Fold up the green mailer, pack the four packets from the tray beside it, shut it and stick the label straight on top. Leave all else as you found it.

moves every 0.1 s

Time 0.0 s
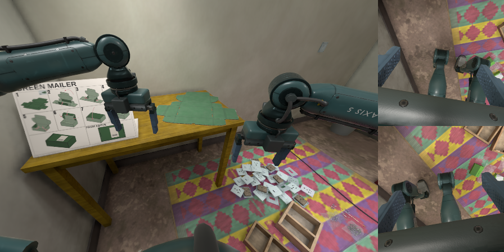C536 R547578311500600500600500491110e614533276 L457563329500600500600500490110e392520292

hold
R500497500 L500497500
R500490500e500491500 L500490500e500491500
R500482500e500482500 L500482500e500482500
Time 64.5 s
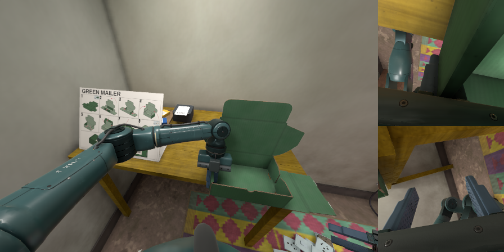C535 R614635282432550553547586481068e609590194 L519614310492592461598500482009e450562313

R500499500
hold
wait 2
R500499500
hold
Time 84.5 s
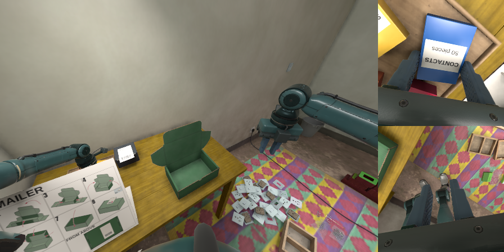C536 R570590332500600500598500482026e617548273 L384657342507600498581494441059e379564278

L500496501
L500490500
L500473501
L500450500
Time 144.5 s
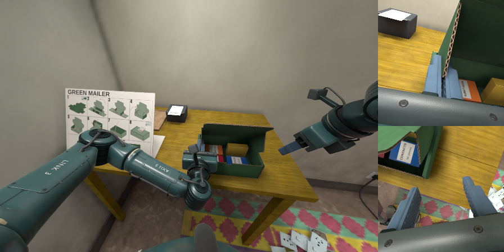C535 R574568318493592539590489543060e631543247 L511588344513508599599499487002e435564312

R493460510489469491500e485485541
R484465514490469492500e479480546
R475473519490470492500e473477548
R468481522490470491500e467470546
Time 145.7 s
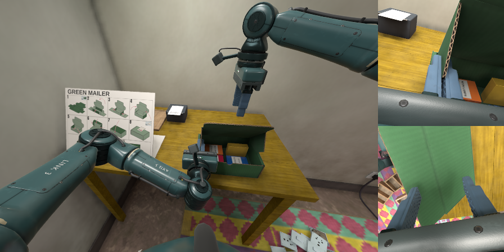C535 R537549339500600500511500599060e589514290 L511588343513508599599499487002e435564312

R484518490
R495521481
R499523483
R499526489
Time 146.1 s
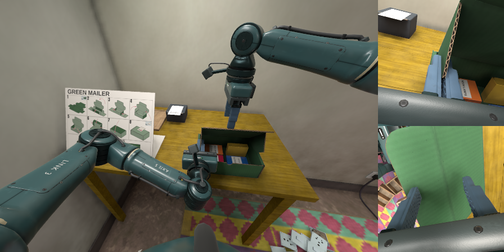C535 R530559334500600500511500599061e591517290 L511588343513508599599499487003e435564312

R500529495
R501529502e505510501
R502525507e502508502
R502520510502500500500e501508502
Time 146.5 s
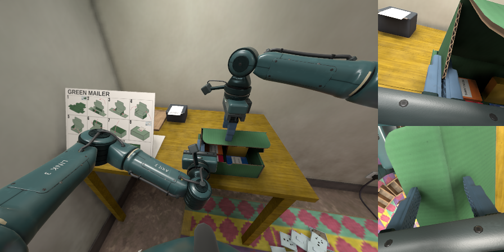C535 R530569333500600499511501599062e593522291 L511589344513509599599499487002e434564312

R502517512e500507502
R502512512505500499500e502507501
R502507512510500499500e505506499
R501504509509500499500
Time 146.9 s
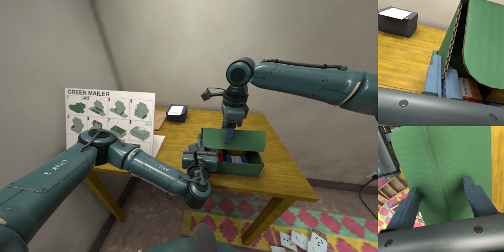C535 R531575337500600506510494599062e593525291 L511589344512510599599500488002e434564312

hold
R501500504503501500500
hold
R501500503501500500500
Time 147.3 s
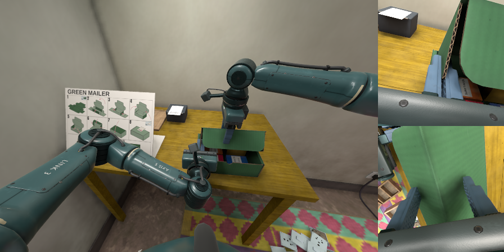C535 R531575338501599510511490599061e594525291 L511588344512510599599500488002e434564312

L500502499
hold
R501501504504500500472
R501502506510499499500
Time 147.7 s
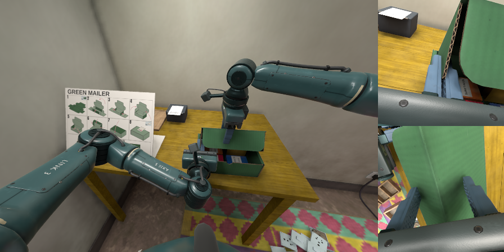C535 R531575338501599511510489599061e594525291 L511588344512510599599500488002e434564312

R502503508513499498500
R502502510512500499500
R501501508507500500500
R501501504503500500500
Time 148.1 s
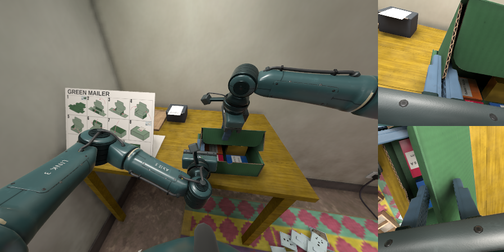C535 R531576341502596526509474596034e597525289 L511588344512510599599500488002e434564312

hold
hold
hold
hold
R500500500500500500500 L500500500500500500500
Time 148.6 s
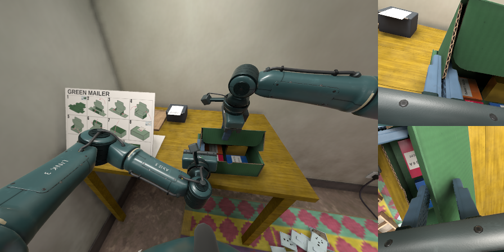C535 R531576341502596527509473596034e597525289 L511588344512510599599500488002e435564312

hold
hold
hold
hold
R500501502 L500500500500500500524
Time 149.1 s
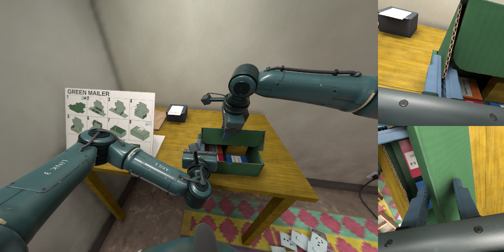C536 R531576340502596527509473596035e597525289 L511588344512510599599500488003e435564312

R502502503
R503503505501500499500 L500500498
L499499484
L497498469499500500500
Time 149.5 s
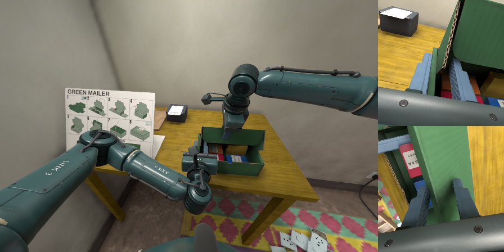C536 R531576341502596527508473596034e597525289 L510588339512510599599500488026e435565312

L494497464493503501500e500502499
R501503501501500500500 L490497469487505502500e489496500
R501507498506500499500 L478497485482506503500e466489498
R501511494511500499500 L469497500481505500500e449486493
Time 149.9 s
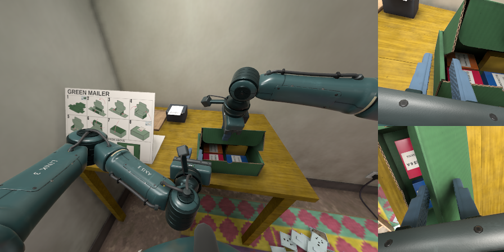C535 R531577341503594534508466594035e598525289 L503586329519531593598500480026e429563312

R500514493514501498500 L474495507486496485500e460499490
R500515493515501498500 L485494508490484469500e482517490
R500516493515500499500 L490494509492479462500e495526489
R500517494515500499500 L489493509493478462500e497526489
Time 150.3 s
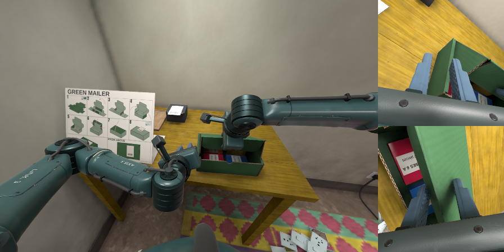C535 R531582338505585552508448585035e601526287 L497584332516538591592461501026e417568307

R500517495515500499500 L489493509493478462500e499525489
R500517496515500499500 L490494509493478461500e501524489
R501515497513500499500 L490494508493478462500e504523489
R501511498509500499500 L491494508493479465500e504521490
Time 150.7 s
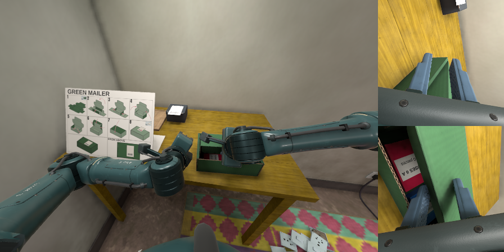C535 R531588336506570571506428570035e601531288 L491581336507543590543417536026e417579302

R501507499504500499500 L495496505496487478500e503512494
hold
L500500500500500499500
hold
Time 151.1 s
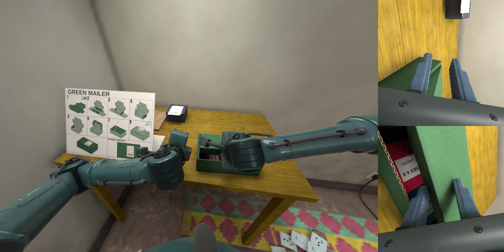C535 R531589335506568573506427568035e601532288 L490580337506544589528413541026e418582300

hold
R501502501500500500515 L496497503497491484500e507519490
R501501500498501500500 L492494507494482468500e520543476
R502498498486501501500 L491494508492478462500e533553467
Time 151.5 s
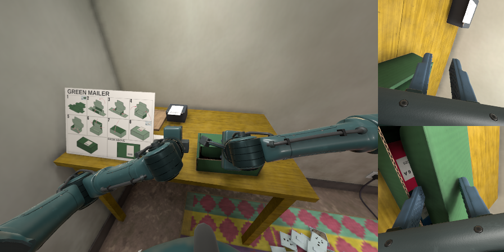C536 R531589335507571570506430571051e601532288 L488578338505548587493413549026e422591295

R502496495473501502500 L491494511493479465500e541547464
R501497492468500503500 L492499525499487481500e532532470
R500500490467500503500 L495504541505496498500e519519480
R499503490468500503500 L497505548508501506500e508508492
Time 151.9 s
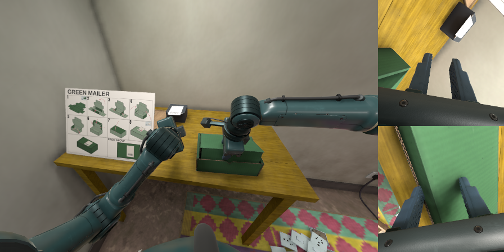C536 R531588331503595530509470595051e601528287 L485578352503548588466418546026e435606283

R499506491470500503500 L498505548508502508500
R499509493473499503500 L497505548508502508500
R500512495477499502500 L497505549508501508500e491490511
R500513497485500501500 L499508547508500509500e496489513
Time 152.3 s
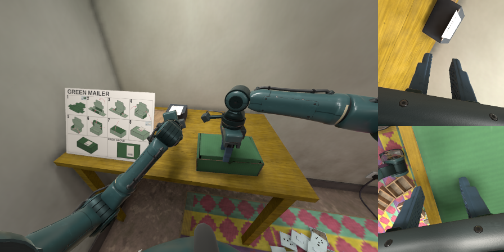C536 R531592329499600493509507599051e596532291 L484581373498538592477410537026e434604286

R500513498493500501500 L500511546508499510500e502489513
R500511499498500500500 L501512545507498510500e506488514
R500508499 L501512545507497511500e510486516
R500505499 L501512545507497511500e513485516
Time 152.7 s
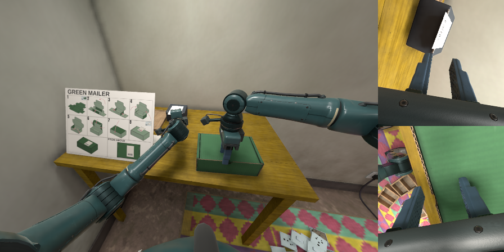C535 R531595329499600490509510599050e595534293 L484587390490529595488405528026e437599292

L501512542506498510500e514485516
L501507526504499506500
L501501509
hold
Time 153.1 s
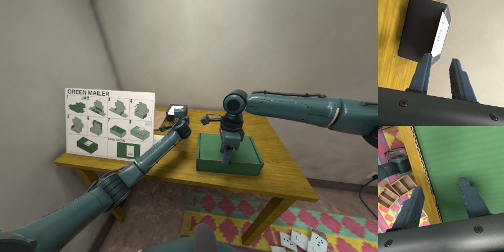C535 R531594329499600491509509599050e595534293 L484590402486522596496403522026e441595296

hold
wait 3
L500501502501500501500
L500505505505500501500
L500509508510501501500e505507494
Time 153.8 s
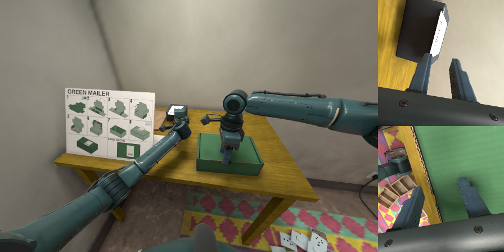C535 R531594329499600491509509599050e595534293 L484590403486519597497402519026e441595296

R500502499 L500511510512501502500e510509492
R500500499 L500510511511500503500e513506494
R500499499 L500507512509500502500e513502497
R500497499 L499504513506501501500e513499500
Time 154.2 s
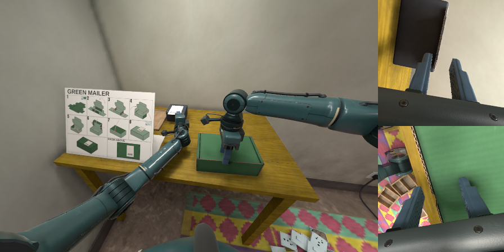C536 R531594329499600490509510599051e595534292 L484594407486503599500400503026e446597293

R500490499 L498501514e515497501
R500483500 L498500513501500500500e517497501
R500488500 L499500507e512498500
L500500502
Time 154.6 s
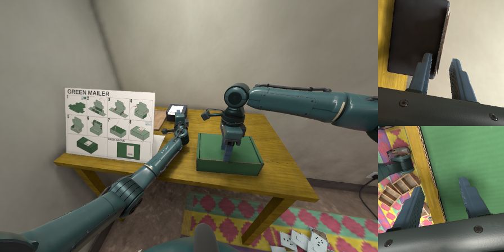C536 R531589328499599490509510599050e595532292 L483595412486500599500400500026e452596293

hold
hold
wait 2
R501501501
hold
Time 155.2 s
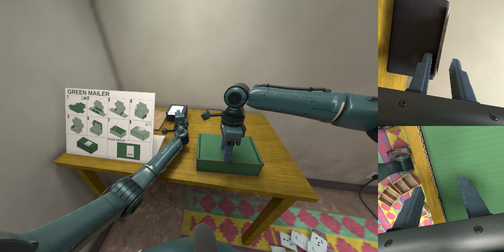C536 R531590328499599490509510599050e595532292 L483595412486500599500400500026e452596293

hold
hold
R500500500500500500460 L500501500500500500474
R500500500500500500460
R500500500500500500460 L500500500
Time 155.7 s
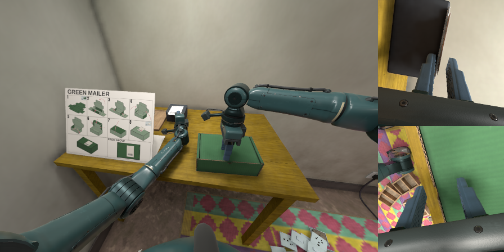C536 R531590329499599490509510599040e595532292 L483595412486500599500400500013e452596293

hold
hold
hold
hold
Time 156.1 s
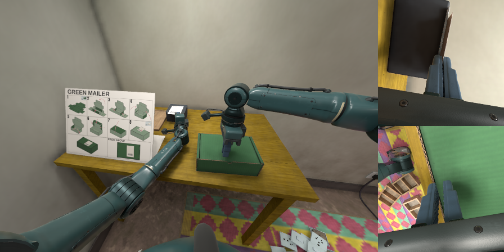C536 R531590329499599490509510599009e595532292 L483595412486500599500400500000e452596293

hold
hold
hold
R500491502501499500500 L500498500
R501474506502498500500 L500494499
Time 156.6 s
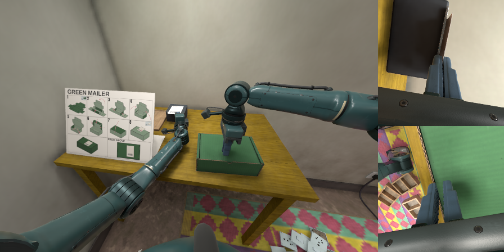C536 R531587329499600491508509599009e595531292 L483594412486500599500400500000e452596293

R503465514503497500500 L501480495
R505469525503497500500 L502462490499499500500
R507478534503497500500 L505455482499498500500
R508484538504497500500e484493506 L509459470498497501500e505507493
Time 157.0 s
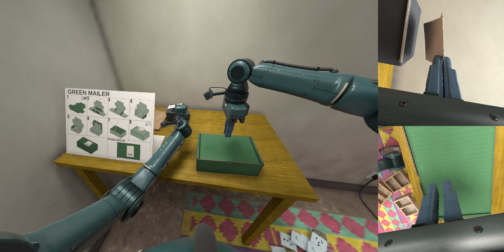C536 R533574341499600495504505600009e591527293 L485578406485501599500400501000e453597292

R508487540504497499500e482493507 L511470458497495501500e507511487
R508487540504497499500e479495508 L514481451498495500500e512514482
R508488541504497500500e476497509 L517491449498495500500e515515478
R509488541504497500500 L518497448498494501500e516514477
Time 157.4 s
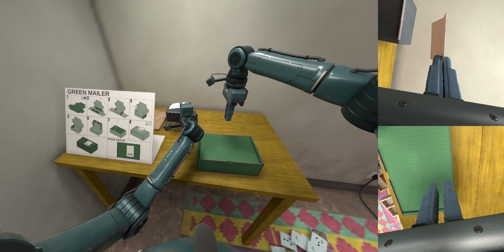C536 R536569356500600500500500600009e582524297 L490571388479505598501400505000e457603285

R507491532503497500500 L519500447498494501500
R503496515 L520503447497495501500
L516503460498496501500
L507501481
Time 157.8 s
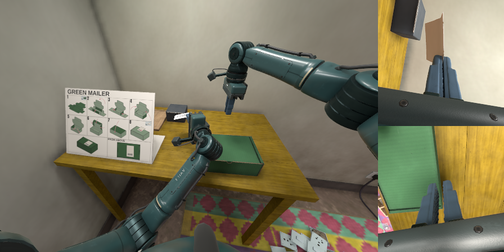C535 R538566365499600502497498600009e576524299 L498571366472508596501400509000e464608274

hold
hold
hold
L501500500e496498505
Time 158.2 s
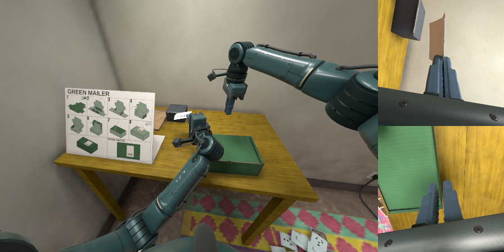C536 R538566365500600502497498600009e576524299 L498571365471508595501400509000e465608273

Le491497510
hold
hold
hold
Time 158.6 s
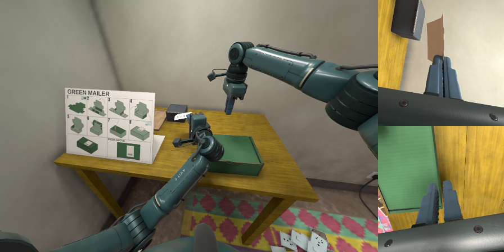C536 R538566365500600502497498600009e576524299 L498572365471508595502400509000e462608276

B500500495
B500500482
B500500464
B500500450
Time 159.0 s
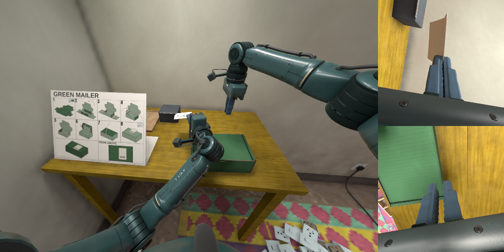C536 R538566365500600502497498600009e574524300 L498572365471508595502400509000e461608275

B500500443
B500500444
B500500452
B500500468
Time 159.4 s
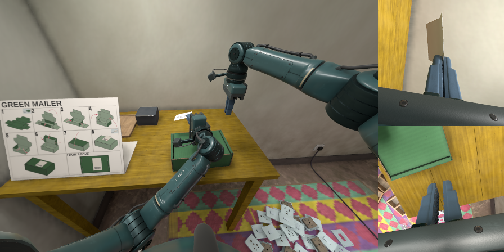C536 R538566365499600502497498600009e575524300 L498572365471508595502400509000e462608275

B500500486
hold
hold
hold
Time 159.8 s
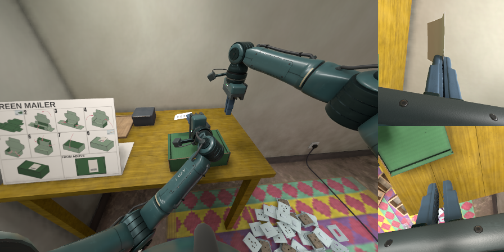C536 R538566365499600502497498600009e576524298 L498572365471508595502400509000e463608276

hold
R487502498500499500500 L517502482498497503500
R475504496500498500500 L534503465497494507500e523493498
R471505495500497500500 L541503458497493508500e527489499
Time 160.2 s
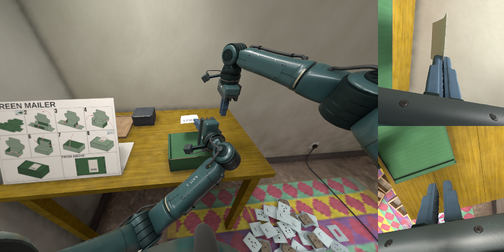C535 R531567363500600502495498600009e573524299 L508572356465508593508401512000e468606275

R471506496500497500500 L538507460497492508500e527488499
R470507496500497500500 L528516469498493505500e517492499
R471507496500497500500 L515526480498496502500e505498499
R472510497500498500500 L506530488499498498500e496503499
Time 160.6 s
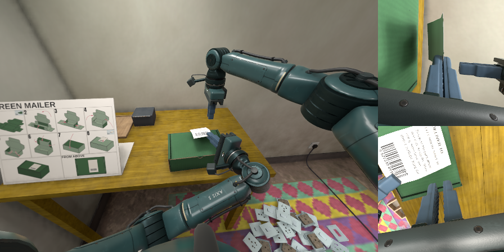C536 R518571362500600502491498600009e566525301 L518581343457509590512402516000e475603274

R475515497500498500500 L502528491500499495500e493505497
R480520496500497500500 L501522493501500493500e494505496
R485524496500497500500 L501516494501500492500e495504498
R491527498500498500500 L500510496501500493500e496502501
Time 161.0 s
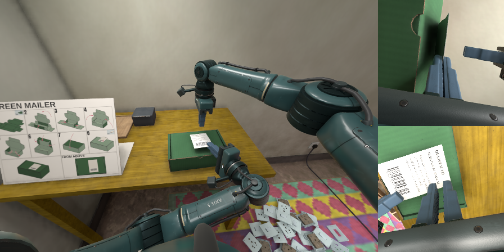C536 R510580360500600502487498599009e561529302 L519590340458512590502401514000e472605273

R495527499500498500500 L500505498501500495500e497500503
R498517499 L500502499500500497500e498499502
hold
hold
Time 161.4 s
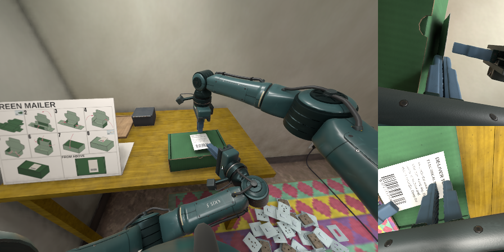C536 R509586360500600502485498599009e561533303 L519591340459513590498401514000e471605274

R500500500
R500502500
R499511499
R499521499
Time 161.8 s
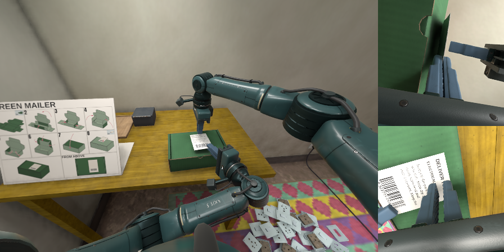C536 R509590360500600502485498599009e561534303 L519591340459513590498401514000e471605274

R499522500
R500516500
R500509500
hold
hold
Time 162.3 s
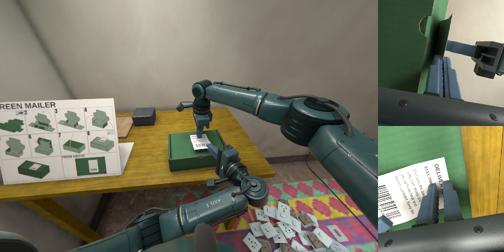C535 R509594360500600502485498599009e561538304 L519591340459514590498401514000e471605274

R500505499500500500517 L500500500500500500513
hold
hold
hold
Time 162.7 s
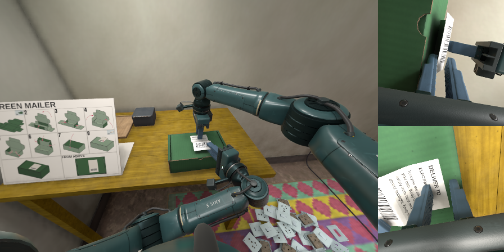C535 R509594360500600503485497599025e561537303 L519591340459514590498401514013e471605274

hold
hold
L501499495500501500500
L503497486500503500500e496503498
R500498497 L497494478498505500500e489506499
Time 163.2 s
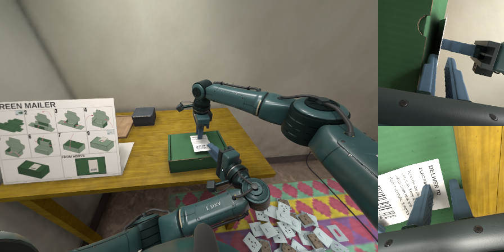C535 R509594360500600503485497599026e561537303 L519590337461514591498401514013e470606273

R501484494499500500500 L485491475494507500500e480510498
R502478486499500501500 L474488479491509501500e475512495
R503485474498500500500 L467486488490509501500e475512491
R504500469e524493496 L464485495490508501500e479512487
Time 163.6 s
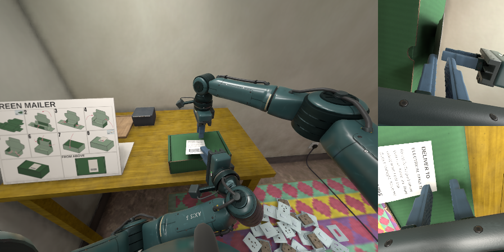C536 R510588353500600501485499599026e567533302 L509585329472524593501403526013e461611271

R504513472498500500500e521500496 L463484497490508501500e483511485
R503519481 L463484497490509501500e488509485
R501519492498500500500 L463484497490509501500e491506489
R500514498499500500500 L472488498493506500500
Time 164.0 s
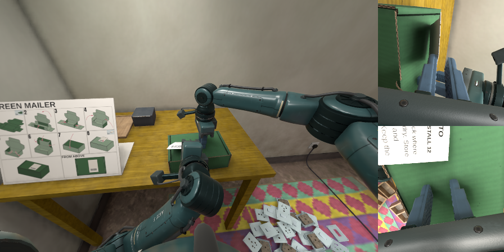C536 R511595345500600499485501599026e573535301 L493578327485538591507408540013e455615265

R500506500501500500500 L487495499497503500500
R500506500503500500500
R500506500505500501500
R500505500505500501500
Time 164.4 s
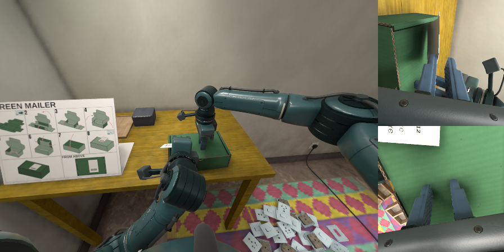C535 R511595345500600504486496599025e575535301 L489577327487541591508410542013e454615265

hold
hold
R500488502499500500483 L500497501505494502487e506501496
R499470506 L502494502510489504500
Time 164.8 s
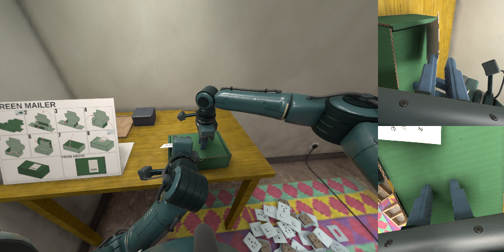C536 R511593345500600506486494599024e576534300 L489576327484538591508408539010e455615264

R498460513499500500500 L514494507512488505500e508493512
R497463519498500500500 L527495514512488506500e514487522
R497467526498500500500 L538498525511489506500e523482526
R496472527498500500500 L544501532510491506500e530479522
